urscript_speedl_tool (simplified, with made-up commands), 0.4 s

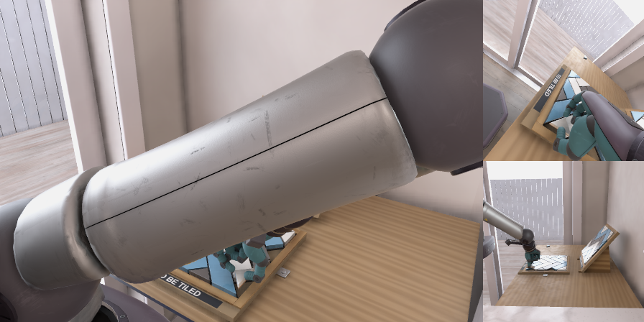R -5 463 540, 0 100 0, -83 0 55, 12, tips 17 27 107, 18 63 108, 6 44 68, -10 42 61, -21 40 55. Base. Camera 501, 0 40 92, 100 0 0

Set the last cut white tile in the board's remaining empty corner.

speedl(in_tool([0.000, -0.001, 0.035, 0.00, 0.00, 0.02]), a=5)
rq_move(234)
set_thumb([0.000, 0.000, 0.000])
set_index([0.000, 0.000, 0.000])
set_middle([0.000, 0.000, 0.000])
set_ring([0.000, 0.000, 0.000])
set_little([0.000, 0.000, 0.000])
set_base([0.000, 0.000, 0.000])
